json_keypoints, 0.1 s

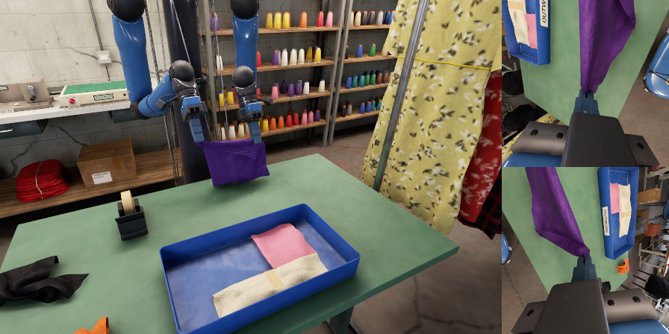R 432 -104 203, 60 0 -80, 80 1 60, 2. L 425 101 157, 48 0 -88, -88 0 -48, 2. Base. Camera 1226 -285 548, -79 36 -49, 42 91 -1
{"right": {"points": [360.5, -104.2, 299.2, 423.6, -104.0, 196.5, 441.1, -103.9, 209.6]}, "left": {"points": [366.7, 100.7, 261.7, 414.9, 100.9, 151.3, 434.2, 100.9, 161.9]}, "base": [0.0, 0.0, 0.000]}

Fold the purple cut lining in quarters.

{"right": {"points": [391.4, -104.4, 286.7, 451.4, -103.9, 182.1, 470.0, -103.8, 195.4]}, "left": {"points": [392.2, 101.0, 250.3, 437.6, 101.4, 138.6, 457.9, 101.3, 149.2]}, "base": [0.1, 0.0, 0.000]}
